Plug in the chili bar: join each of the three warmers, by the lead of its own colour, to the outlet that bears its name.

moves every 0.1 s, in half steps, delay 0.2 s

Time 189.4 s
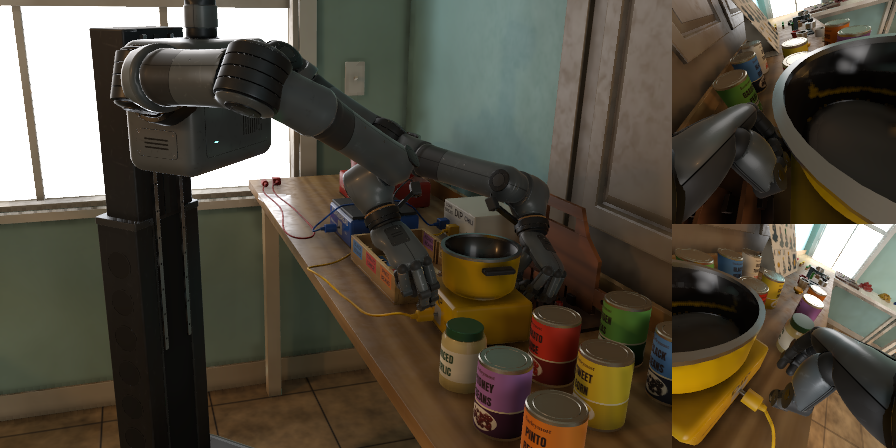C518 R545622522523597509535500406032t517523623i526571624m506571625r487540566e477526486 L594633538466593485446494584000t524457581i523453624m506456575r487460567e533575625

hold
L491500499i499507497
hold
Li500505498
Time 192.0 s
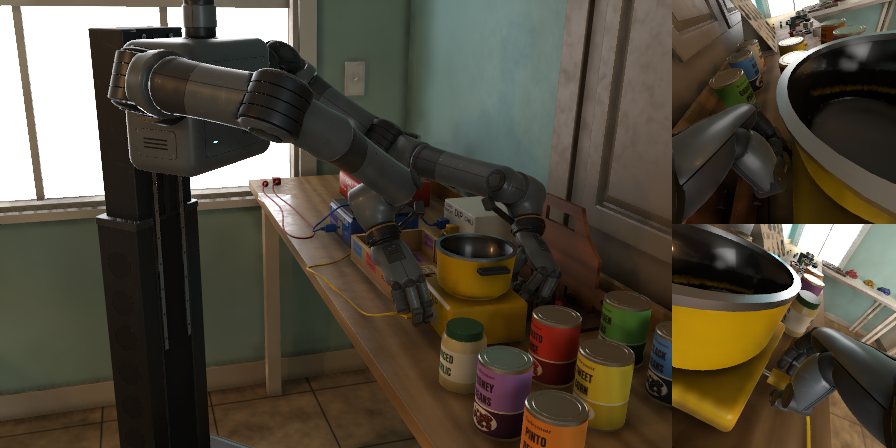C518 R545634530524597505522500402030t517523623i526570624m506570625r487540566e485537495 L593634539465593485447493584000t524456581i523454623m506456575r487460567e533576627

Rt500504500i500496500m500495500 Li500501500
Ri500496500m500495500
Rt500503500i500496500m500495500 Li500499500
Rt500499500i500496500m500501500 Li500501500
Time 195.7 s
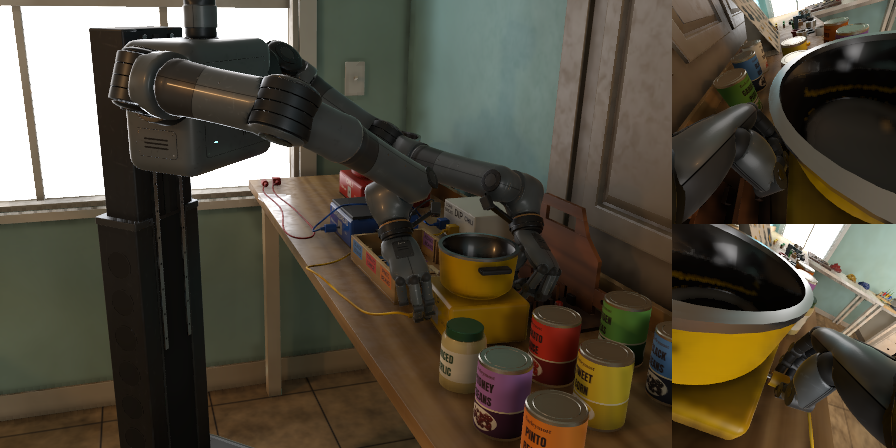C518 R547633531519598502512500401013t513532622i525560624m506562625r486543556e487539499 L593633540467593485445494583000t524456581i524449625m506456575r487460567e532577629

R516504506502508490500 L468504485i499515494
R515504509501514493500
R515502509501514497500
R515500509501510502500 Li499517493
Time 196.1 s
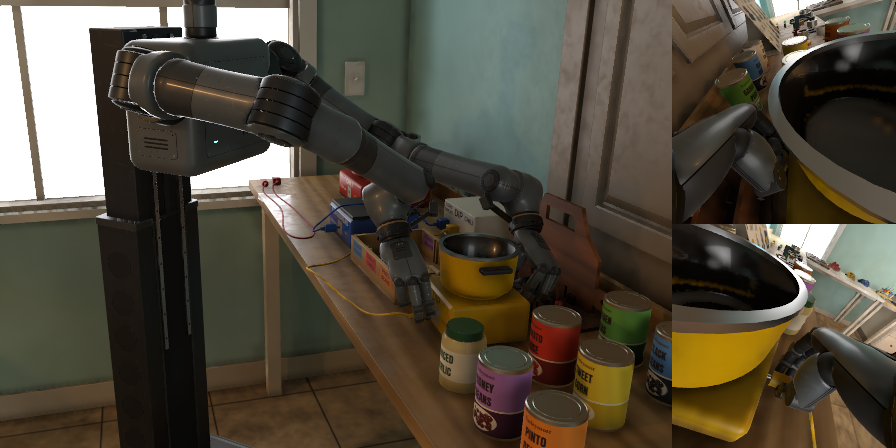C518 R547634531522598500504499400013t512532622i525561624m506563625r486543556e488540500 L593633540468594485444494583000t524456581i524449625m506456575r487460567e532577629

R514498507502504504500 Li499518493
R514496503502496504500
R513496501501490502500 Li498518492
R514496498501486497500 Li498519491
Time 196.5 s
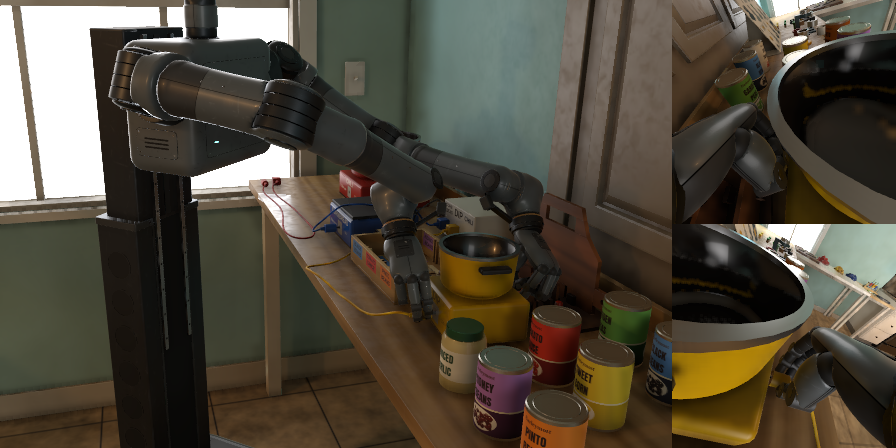C518 R547633532517599500501499400013t511533622i525560624m506564625r486543556e488541502 L593633540468593485444494583000t524456581i524450625m506456575r487460567e532577629

R513498499501488493500 Li498520491
R513500499501494491500
Li498520491
Li499517492
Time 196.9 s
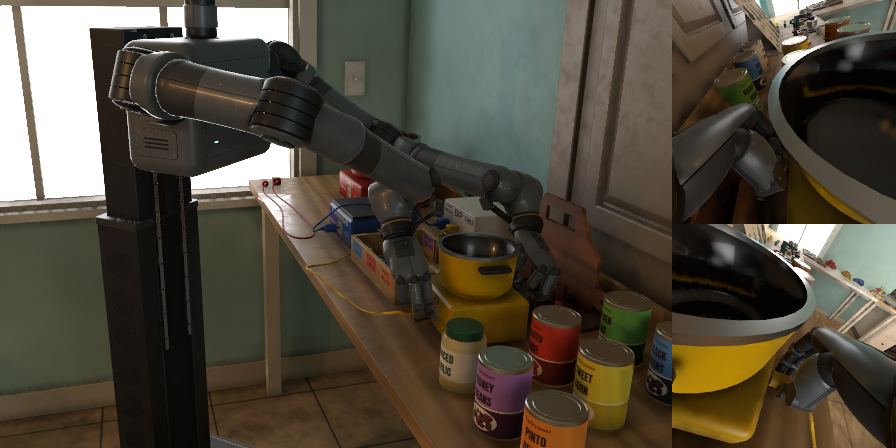C518 R547633531518598500506499400013t511533622i525560624m506564625r486543556e488540500 L593633540468593485445494583000t524456581i524452624m506456575r487460567e532577629

hold
hold
R514498507484500494500 L464502482
R515498511473502492500 L463502483
R516496508483496496500 L463500483
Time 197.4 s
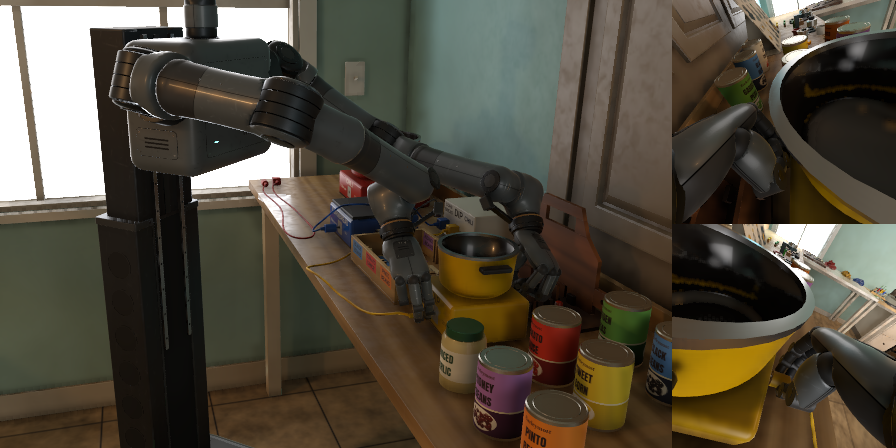C518 R547633531519598499505498400013t511533622i525560624m506564625r486543556e489540503 L593633540468593485445494583000t524457581i523453624m506456575r487460567e532577629

R513496499505490502500 L465500484
R512498493528486504500 L464500482
R513500490541488500500
R515502494535496496500 L464502481
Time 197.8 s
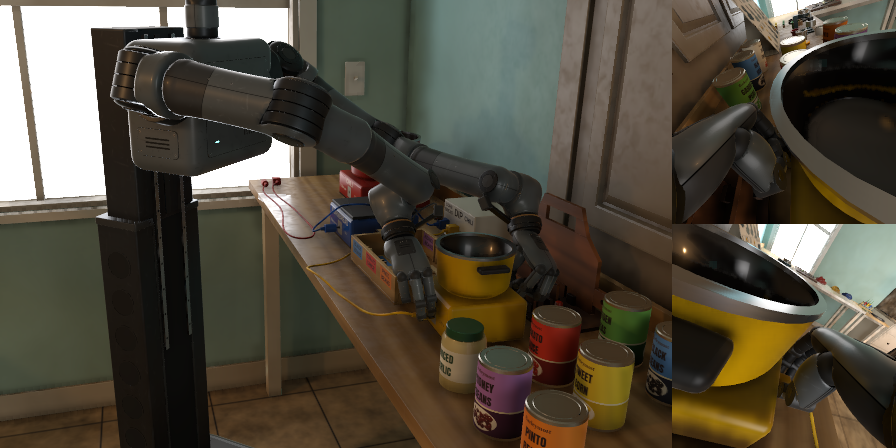C518 R548633531518598497509496400013t512533622i525561624m506563625r486543556e489540502 L592633540468593485445494583000t524457581i523454623m506456575r487460567e532577630

R515504500521504493500 L463502479
R515504509497510493500 Li499515493
R512502514476514490500 Li499514493
R513502516463512489500
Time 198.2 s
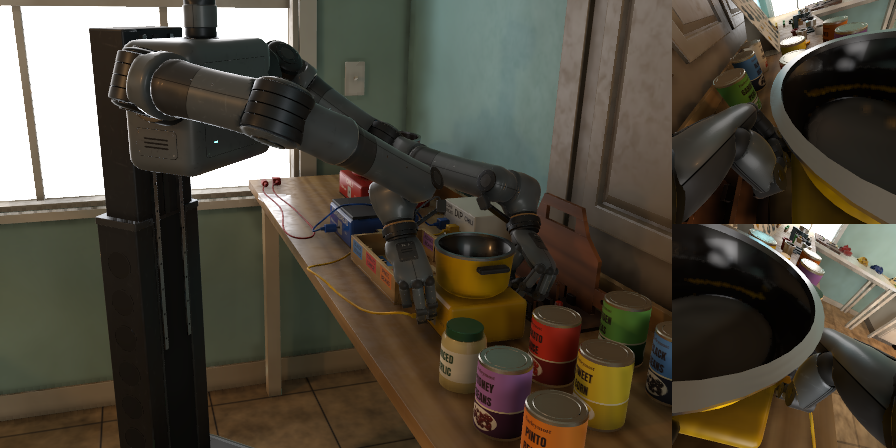C518 R548633531519597512506511401013t511532622i525560624m506563625r486543556e486540497 L592633540468594485445494583000t524457581i523454623m506456575r487460567e532577630

R515500515465508493500
R515498509482500499500
R515496500506492504500
R517496493529484507500 Li499517491
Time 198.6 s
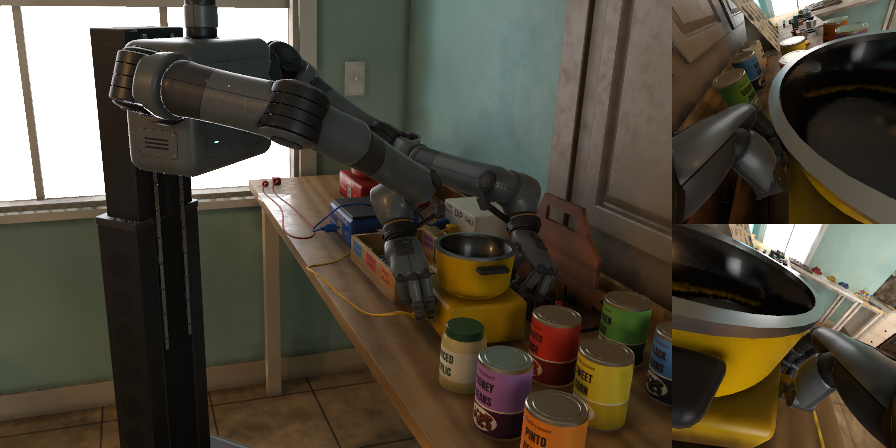C518 R548633532521597487497487401013t510534622i525561624m506565625r486543556e491542508 L592633540468594485445494583000t524456581i524451624m506456575r487460567e532577630

R517496489540480507500 Li499518491
R517498489535480501500
R517500493521486493500 Li499518491
R514502503497496488500 L464502482i499517491
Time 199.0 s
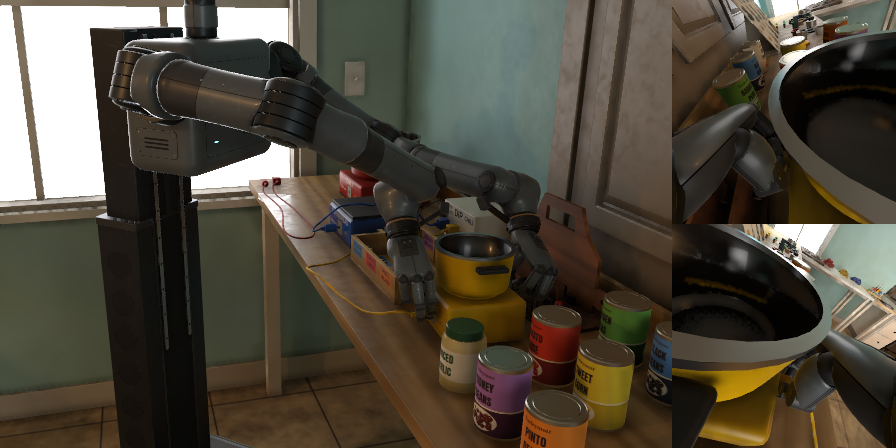C518 R548633531514599507506507400013t511533622i525560624m506564625r486543556e486540497 L592633540468594485445494583000t524456581i523453624m506456575r487460567e532578630

R515502511479506485500
R516500513481506491500 Li499515492
R517498510492502497500
R516498506498500496500
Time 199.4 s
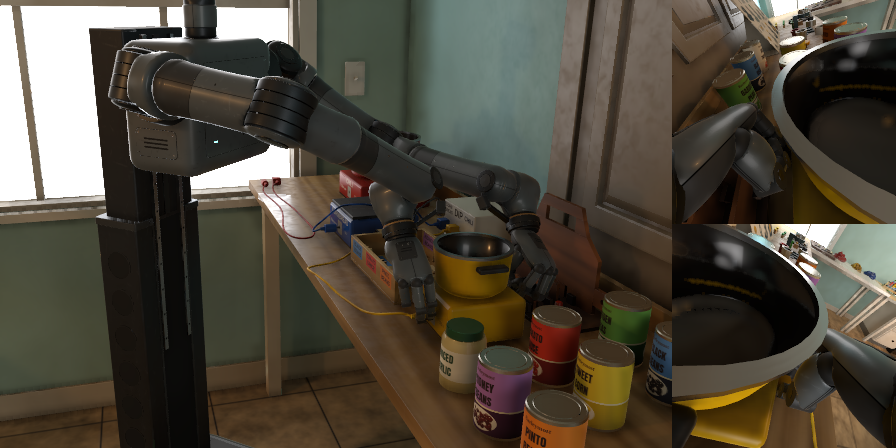C518 R548633531519598502506501400013t511533622i525561624m506564625r486543556e488540500 L592633540468594485445494583000t524456581i523455623m506456575r487460567e532577630

hold
hold
R510500502501486493500 L473502483
R506500500503476492500 L483502485i499515493
